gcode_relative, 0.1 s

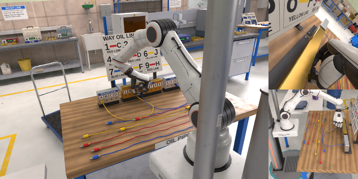R 677 -69 47, -6 0 -100, -6 -100 0, 0, tips 23 53 155, 26 78 157, 9 64 89, -14 61 80, -31 59 72. Base. Camera -311 472 590, 82 -41 -41, -47 -88 -6

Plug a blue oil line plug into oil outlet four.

G91 G1 X0.0 Y0.0 Z0.0 A0.0 B0.0 C0.0 S4.6
M100 (thumb) 0.5 -2.0 -0.5
M100 (index) -0.5 3.8 -0.8
M100 (middle) 0.0 -1.0 5.0
M100 (ring) 0.1 -1.6 4.6
M100 (little) -0.3 -1.0 2.6
